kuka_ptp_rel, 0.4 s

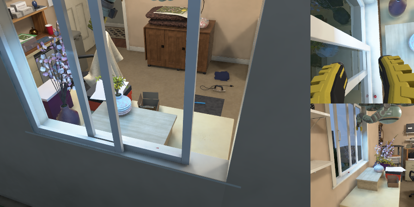R joints 62 20 36 12 14 -34 58, -1 -443 856, -47 -21 -86, -10 98 -18, 43. Torso joints 1203. Camera 613 -1366 1216, -29 75 -59, 94 34 -3

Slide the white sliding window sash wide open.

PTP_REL {A1 12.70, A2 -6.84, A3 -0.91, A4 8.23, A5 17.45, A6 -1.07, A7 2.00}
GRIP(41.0)
